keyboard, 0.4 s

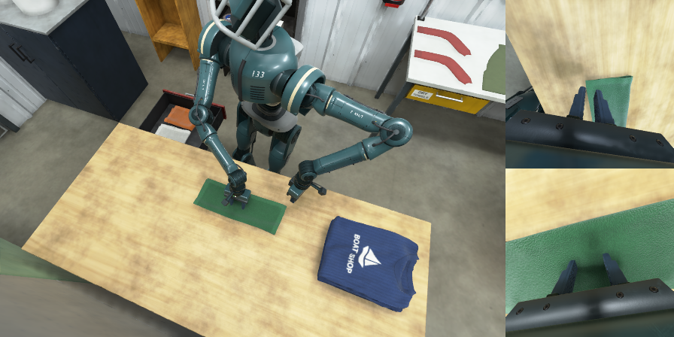R -101 1117 400, -7 98 -19, -93 0 36, 48. L 153 1015 390, -12 98 -13, -65 -17 -74, 17. Base. Camera 1936, -2 88 47, 100 3 0

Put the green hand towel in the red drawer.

R> x6
